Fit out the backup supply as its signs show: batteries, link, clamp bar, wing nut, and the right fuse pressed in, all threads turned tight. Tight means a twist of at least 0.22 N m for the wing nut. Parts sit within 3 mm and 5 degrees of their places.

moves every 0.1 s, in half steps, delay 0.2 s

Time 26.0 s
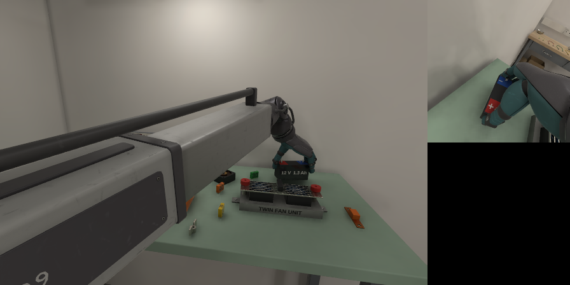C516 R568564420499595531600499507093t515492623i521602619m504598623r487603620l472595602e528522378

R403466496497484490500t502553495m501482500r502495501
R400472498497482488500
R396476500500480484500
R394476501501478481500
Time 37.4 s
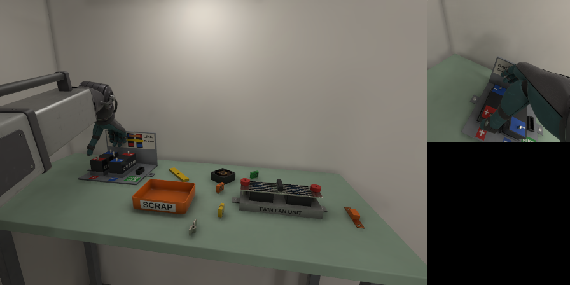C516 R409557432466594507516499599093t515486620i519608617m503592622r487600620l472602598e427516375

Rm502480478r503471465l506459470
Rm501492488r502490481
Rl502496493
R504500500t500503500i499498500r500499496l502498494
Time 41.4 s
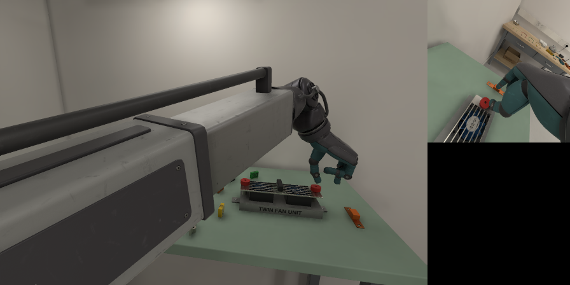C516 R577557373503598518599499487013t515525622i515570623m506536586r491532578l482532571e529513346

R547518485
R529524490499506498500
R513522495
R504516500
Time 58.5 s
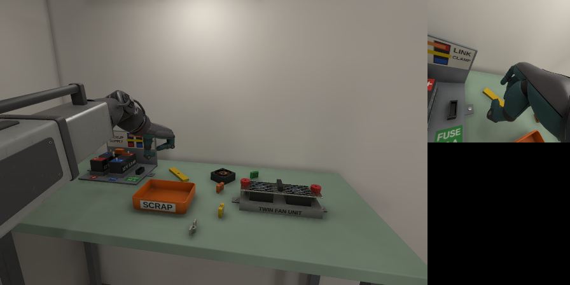C516 R463559422503597526570480569020t517521605i517575605m506536587r492531578l482532570e443521361

R558522496472520504500t500502499i500499500m499500500r499500500l500500501
R542530497482514501500t500502499i500498500m500500499r500500499l500500501
R524532498493510500500t501500500i499502501m500501502r500501501
R509526499497504499500
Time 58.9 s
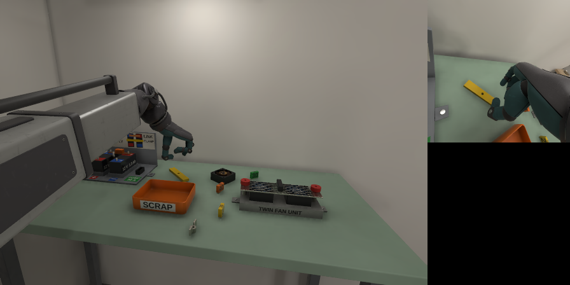C516 R477563420499600503581499559015t517524604i517571604m506536586r491531577l482532569e453517374

R503516501t500499500i500501500m500500501
R503506501
hold
hold
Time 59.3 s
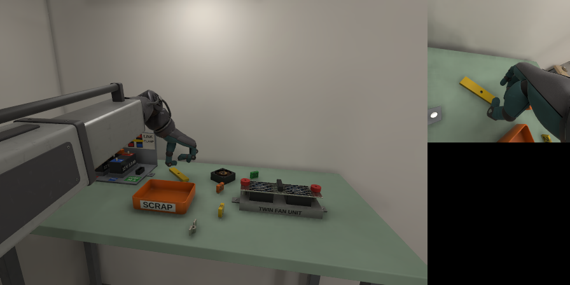C516 R479568420500600501583500556016t517523604i517572605m506536587r491532578l482532570e455521376

R500500500
hold
hold
R500500500
hold
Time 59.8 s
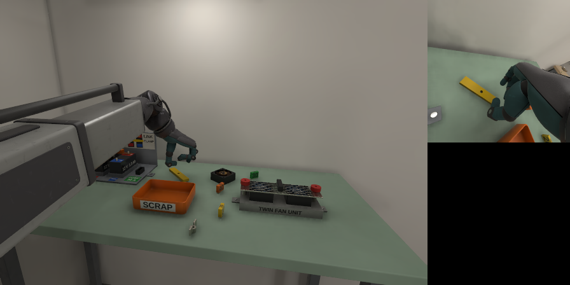C516 R478568420500600501583500556016t517523604i517572605m506536587r491532578l482532570e455521376

hold
hold
R503510501
R503520501
R502530499
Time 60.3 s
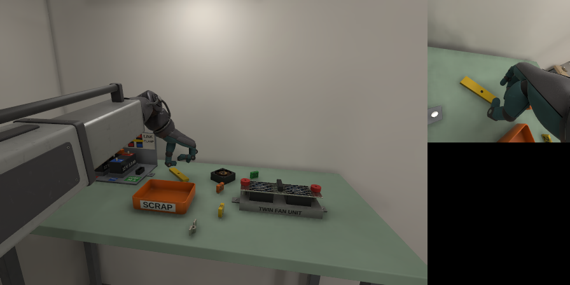C516 R478568420500600501583500556016t517523604i517572605m506536587r491532578l482532570e454521376

R502538499
R501536502
R501528502
R502522499
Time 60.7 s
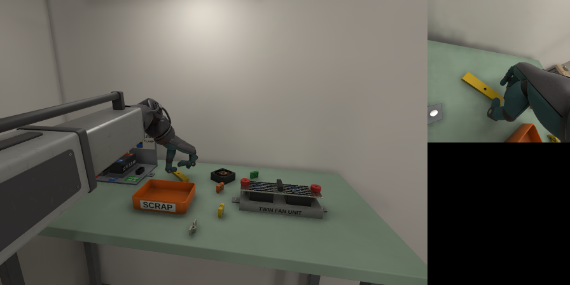C516 R478574420500600501583500556016t517523604i517572605m506536587r491532578l482532570e454527376

R502514499
hold
hold
hold
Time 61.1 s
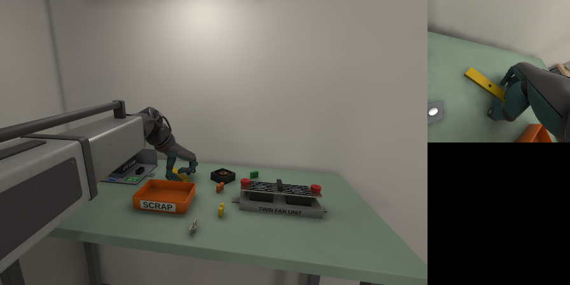C516 R478579420500600500583500556016t517523604i517572605m506536587r491532578l482532570e454531376

R501502502
R501506502
R502508499
R502510499
R502510499
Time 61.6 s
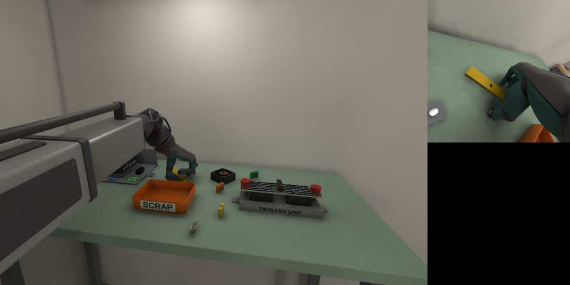C516 R478580420500600501583500556016t517523604i517572605m506536587r491532578l482532570e454532376

R502500499i500500501
R500498500
hold
hold
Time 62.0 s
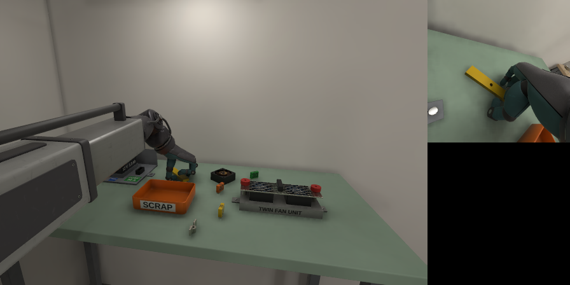C516 R478580420500600501583499556016t517523604i517572605m506536587r491532578l482532570e454532376

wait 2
Rt500502500i500498500
Rt500505500i500495500
hold
Rt501504500i501495500
Ri501495500
Rt501502500i501495500
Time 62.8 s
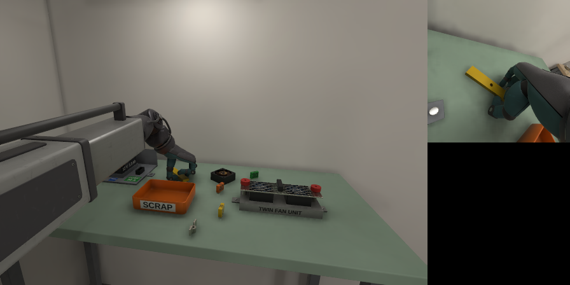C516 R478580420500600501583500556010t517527604i517568605m506536587r491532578l482532570e454532376

Rt500502500i500495499
Rt500503500i500498500
R503502501t500500499i500498499m500500499r500499499l501500500
Rt500503498i501496498m500499496r500499496l501499497
Rm500498496l502499496
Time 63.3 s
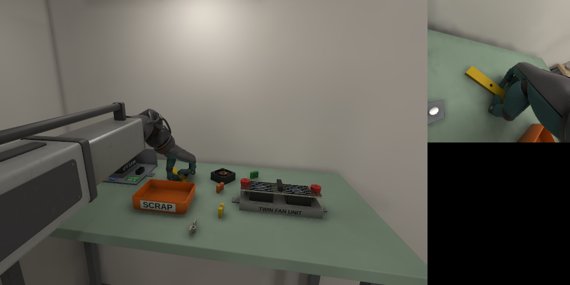C516 R478580420500600501583500556006t518529604i518563605m506536587r491532578l482532570e454532376

Rt500505499i501495498m500498496r500499496
R500502500m500498496r500499496l502500496
Rm500498496r500499496l501499496
R503504501t500503498m500499496r500499496
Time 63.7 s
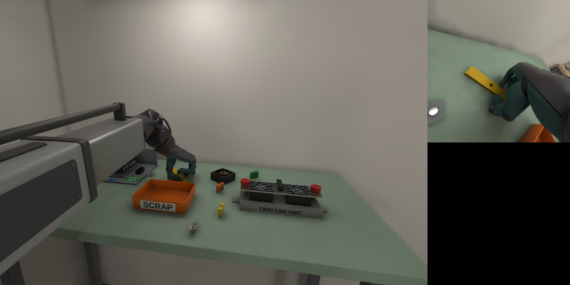C516 R478580420500600501583500556004t518530604i518563605m506534582r492531575l483531567e454532376

Rm500499496r500499496l501499496
R503502501m500499496r500499496
Rm500499496r500499496
Rm500499496r500499496l500501498
hold
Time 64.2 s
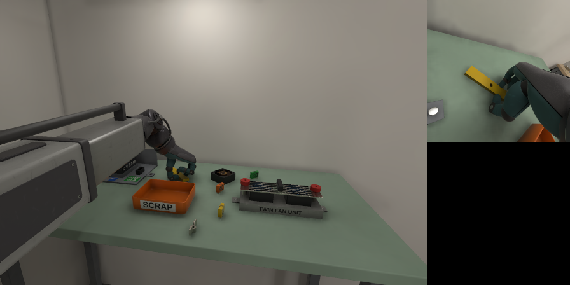C516 R478580420500600501583500556002t518531604i519563605m507532577r492529570l484530561e454532376

hold
R503494501m500501498r500500497l500501499
R503488501
R500486500
R500482500
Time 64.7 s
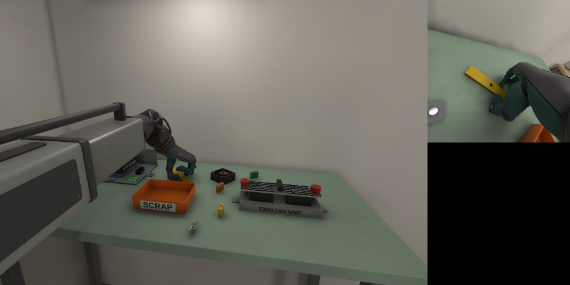C516 R478580420500600501583500556002t518531604i518563605m507532573r492528567l483531558e454532376

R497474502502498499500r500501498l501500501
R489466502504494500500
R470462504512486497500
R454460504523480496500
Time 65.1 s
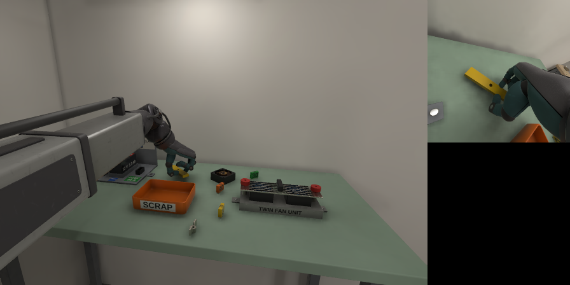C516 R478576420500600501582499557002t518531604i518563605m507533571r492528565l483531557e454528376

R445462504534476492500
R440468505540472489500
R430468506532466491500
R416466511520460491500
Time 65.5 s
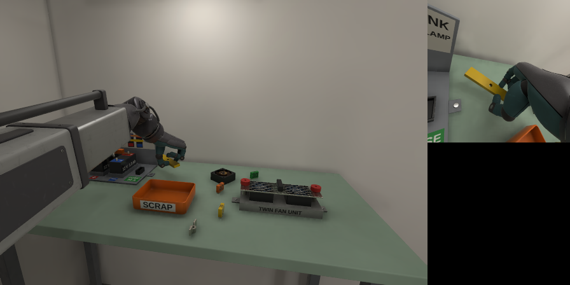C516 R469567421503598517573486566002t518531604i518563605m507533571r492529565l483531557e447525367

R411466514508458491500
R411468517498456492500
R420472518481460499500
R432476519466466506500
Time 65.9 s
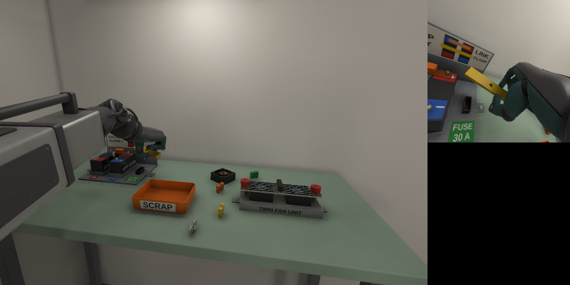C516 R451560424503594534551469580002t518531604i518563605m507533571r492529565l483531557e438525358

R441482518463472508500
R446486515466476508500
R450492513474480508500
R456500512482484506500
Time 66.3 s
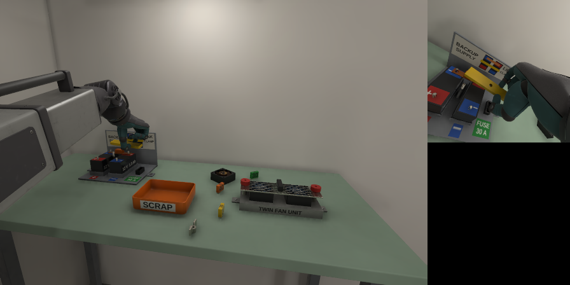C516 R435555427496599515529487595002t518531604i518563605m507533571r492529565l483531557e434514367

R472516507490490503500
R486528504497494502500
R496526500
R500518500
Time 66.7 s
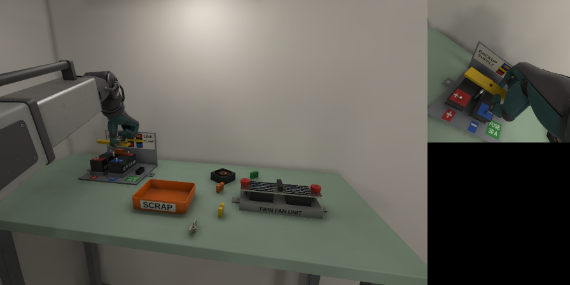C516 R425555428492600500517502598002t518531604i518563605m507533571r492529565l483531557e430511376

R503508501
hold
hold
hold
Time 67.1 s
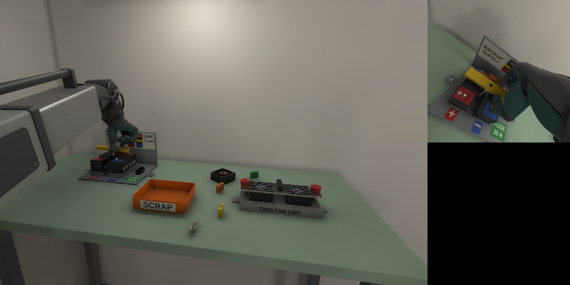C516 R424560429491600500516502599002t518531604i518563605m507533571r492529565l483531557e430514376

hold
hold
R504500500
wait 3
R503498501498498501500
R503498501496498498500
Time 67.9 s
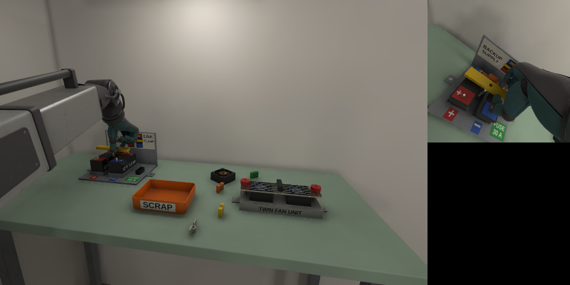C516 R425560429491600500516502599002t518531604i518563605m507533571r492529565l483531557e430514376

R503500501495500496500
R503500501495500496500
R503502501496500498500
R503506501
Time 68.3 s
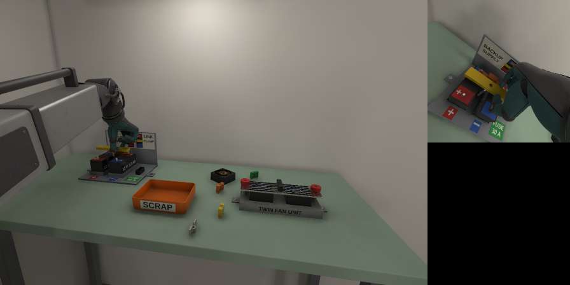C516 R425560429493600497516504599002t518531604i518563605m507533571r492529565l483531557e429514377

R502508499
R502510499
R503510501
R503510501
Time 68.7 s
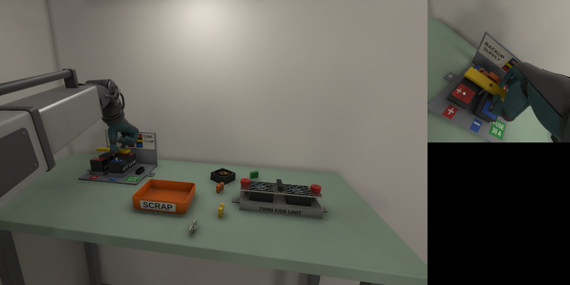C516 R425561428494600496516505599002t518531604i518563605m507533571r492529565l483531557e429514378

R503510501
R503510501
R503510501
R502510499
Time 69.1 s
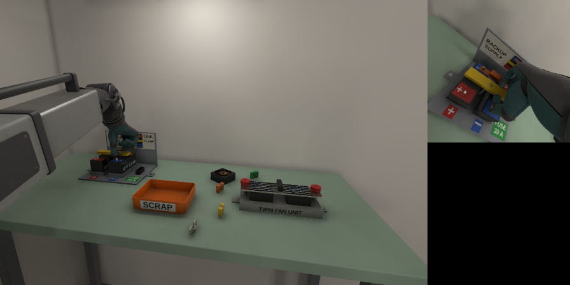C516 R425564429494600496516505599002t518531604i518563605m507533571r492529565l483531557e429516378

R502510499
R503510501
R503508501
R503498501
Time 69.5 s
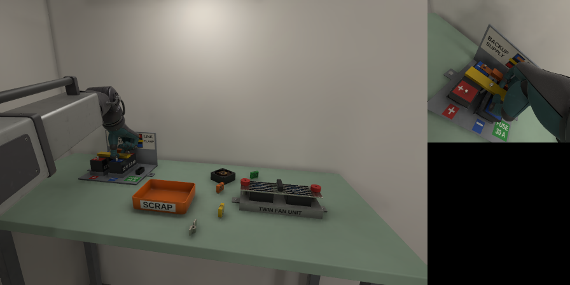C516 R425566429494600496516505599002t519531604i518563605m507533571r492529565l483531557e429518378

hold
hold
hold
hold
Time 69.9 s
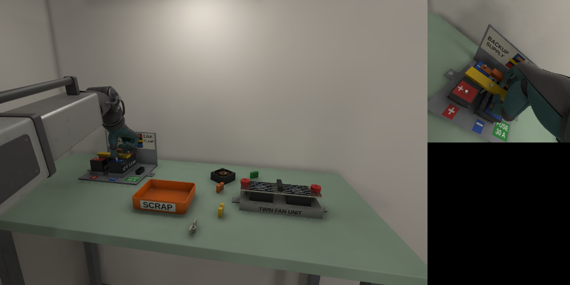C516 R425566429494600496516505599002t519531604i518563605m507533571r492529565l483531557e429518378

hold
Rt499502499i500497499r500500499
Rt500501500i500501500r500500499l499500500
Rt500499500r499500500l500500499
Rr499500500l501500500
Rt500498500i500501500r500500501l501500500
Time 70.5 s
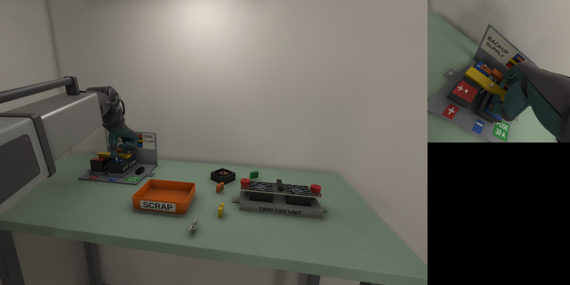C516 R425566429494600496516505599003t519531605i518564605m507533571r493529565l483531557e429518378

Rt500498500r501500500
Rt499494500i499505500m500500501r500500501l500500501
Rt498493501i499505500m500501508r499501504l500499505
Rm500502511r499501506l500499507
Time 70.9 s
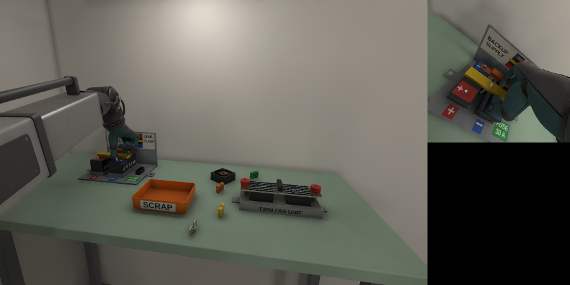C516 R425566429494600496516505599006t519528604i518566605m507533571r493529565l483531557e429518378

Rt498496499m500502511l500500506
Rt498498499m500503508r500501503l500501504
Ri500501500m500501503r500501503l500501503
Rt499500500i499500500m500502503r499501506l500502507
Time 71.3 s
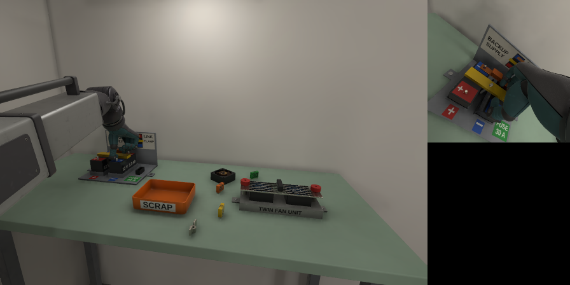C516 R425565429494600496516505599015t518522604i517570605m507534582r492530572l483530563e429518378

Rt499503499i500497499m500500501r499500504l500501505
R504492500t500505499i501495499m500499496r500499497l501500500
R503478501r500499496l501499496
R509470492500504500500t500504499i500496499m500498496r500499496l502499496
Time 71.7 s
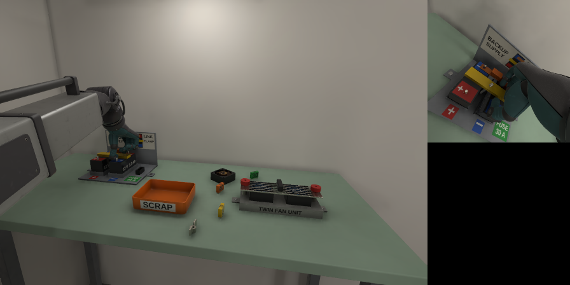C516 R425565429494600496516505599014t517523604i517569605m507536586r491531577l482532569e429518378

R519468477502510499500t500504499i500496499m500499496r500499496l501500496
R536472458506520499500t500499501i500500501m499502506r500501504l499502506
R553480439512532497500t500501501i500500501
R561488430521540497500t500499501i500500501
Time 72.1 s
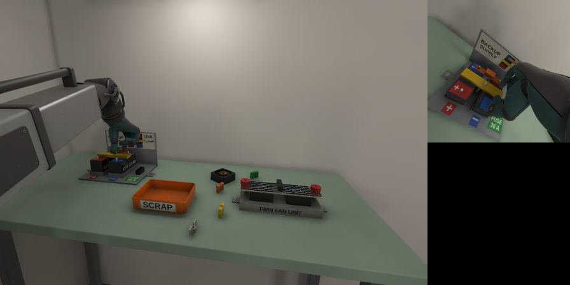C516 R428559425494600497521504598005t517529603i518564604m507534580r491530572l483531563e430514376

R560494428529544497500t500503499i500496499m500501500r500500499l501500501
R558498432531546498500t500502500i500499500m500501501r500501500l500500501
R557500435530548499500i500499500m501500500r500500499
R559500438523550503500t500501501i500502501m500500501r500500501
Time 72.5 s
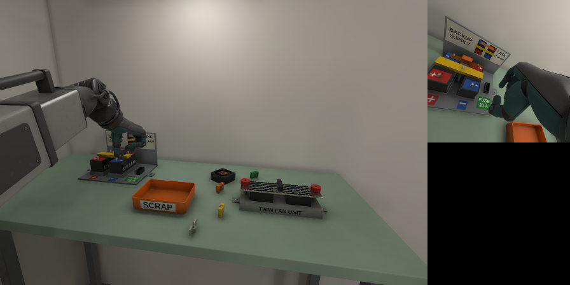C516 R440557411497599516549487586005t517529603i518563604m506536586r491531577l482532569e432515355

R560502440511554507500i500501500
R562502439504556511500l501500501
R562502439500556512500
R561504437498556513500
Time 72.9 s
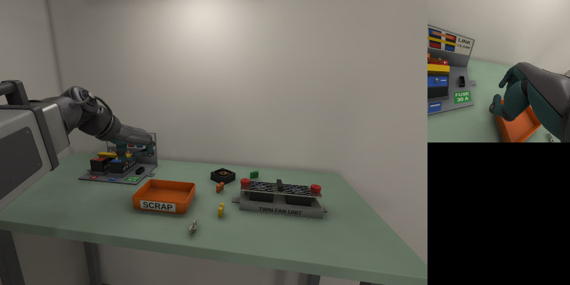C516 R453557398502595530578480559004t517531604i518564605m506536586r491531578l481532570e433520340

R561504437497556511500
R560504435495556512500
R560504433491556512500
R562506432484554512500
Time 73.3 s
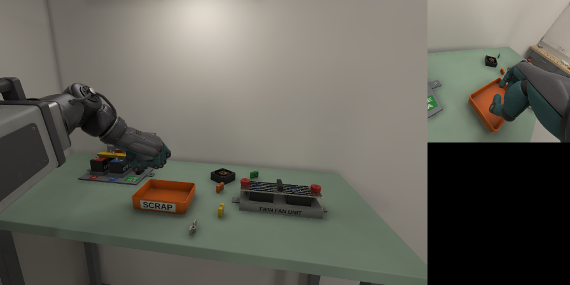C516 R466557383505596528597488522004t517531604i518564605m506536586r492531579l482532571e436519335

R562508432476550514500
R563508429473548513500
R564510426474546511500
R558514429480540509500
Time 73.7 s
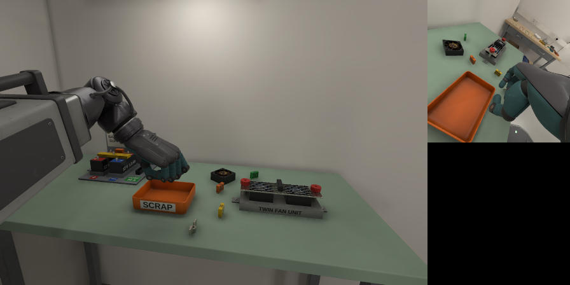C516 R478559367504599514599499484004t517531604i518564605m506536586r492531579l482532571e445516336

R552516438487534505500
R541522451490526503500
R528528468494518501500
R517528481497510499500
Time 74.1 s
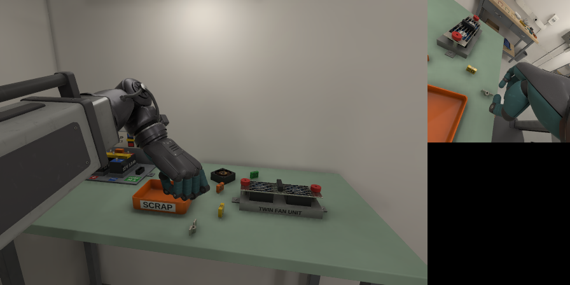C516 R490562352501600502591501458004t517531604i518564605m506536586r492531579l482532571e457517336

R508524493
R503516501
hold
hold
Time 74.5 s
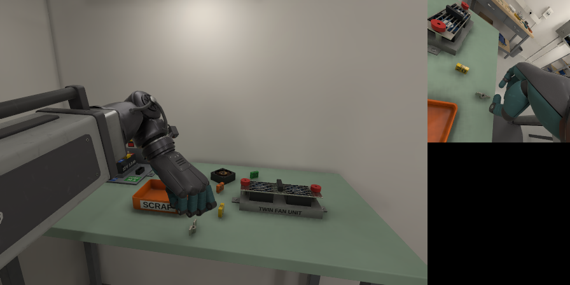C516 R493567348501600501588500452004t517531604i518564605m506536586r492531579l482532571e460521334

hold
R501510502
R501522502
R499534503
R499542503
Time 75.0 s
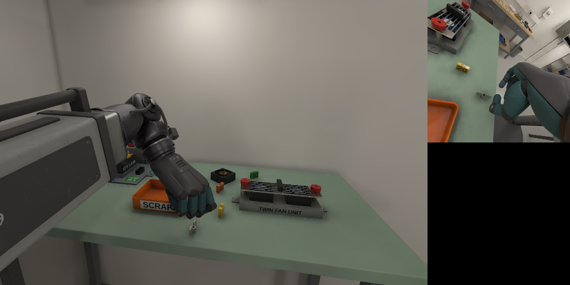C516 R493568349501600501588500452004t517531604i518564605m506536586r492531579l482532571e460523335

R499540503
R501534502
R501524502
R501514502
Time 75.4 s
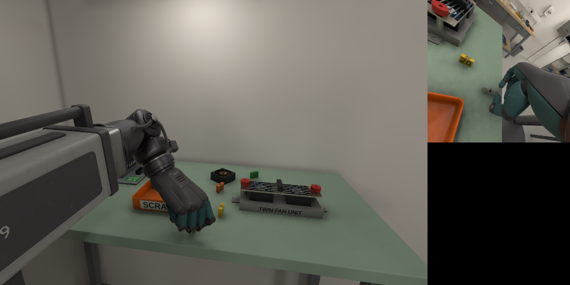C516 R492577349501600501588500452004t517531604i518564605m506536586r492531579l482532571e460529335

R501506502
hold
hold
Rt500504500i500497500
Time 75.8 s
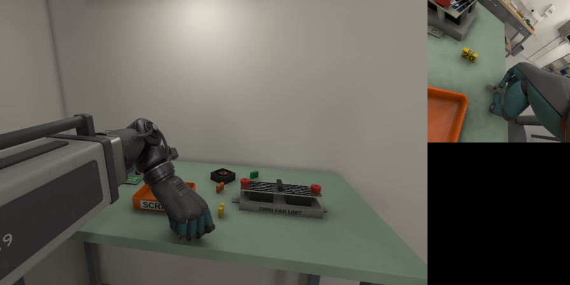C516 R492580349501600501588500452004t517531604i518564605m506536586r492531579l482532571e460532335

Rt500505500i500495500
Ri500495499
Ri501495499
Rt500502500i501495499
Ri501495499
Rt500502500i500495499
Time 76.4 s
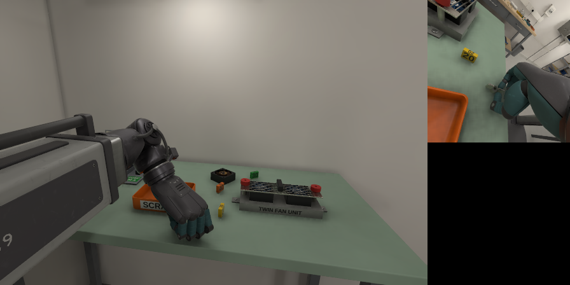C516 R492580349501600501588500452000t517536604i519559604m506536586r492531579l482532571e460532335

Rt500503500i500497499
Rt500504499i500499499
Rt501508494i502492494m500500499r500500498l501500499
Rt503516488i504484487m500498496r500499496l501499497
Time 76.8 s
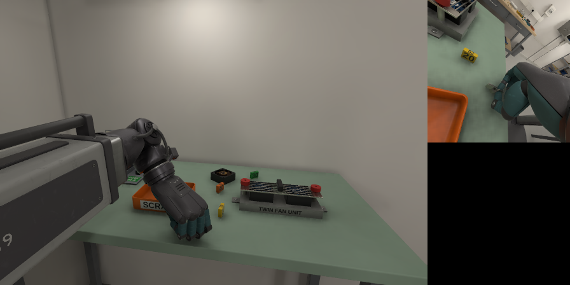C516 R492580349501600501588500452000t517538605i519554603m506536586r492531579l482532571e460532335

Rt504521482i505479481l502499496
Ri505481483m500498496r500499496l502499496
Rt503523482i505481482m500498496r500499496l502500496
Rm501499496r500499496l501499496
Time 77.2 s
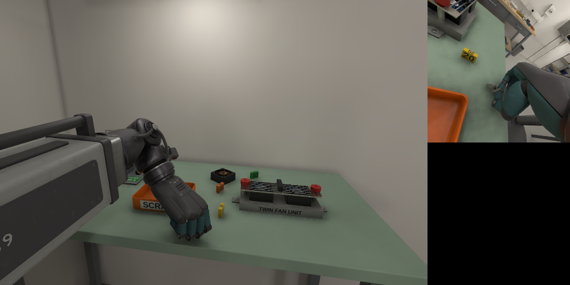C516 R492580349501600501588500452000t518539603i520552602m506534583r492531576l482531568e460532335

Rm501499496r500499496l501499496
Rm500499496r500499496l501499496
R502494499m500499496r500499496
R502480499m500499496r500499496l500500498
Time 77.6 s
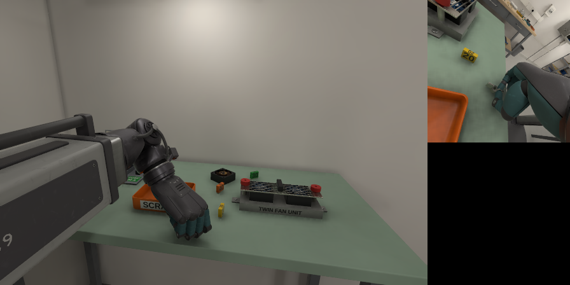C516 R492580349501600501588500452000t518540603i520553602m507533579r492529572l483530563e460532335

R501464502m500499496r500499496l500501498
R500452504
R491450512501496502500m500500497r500500496l500501499
R475456528503494501500
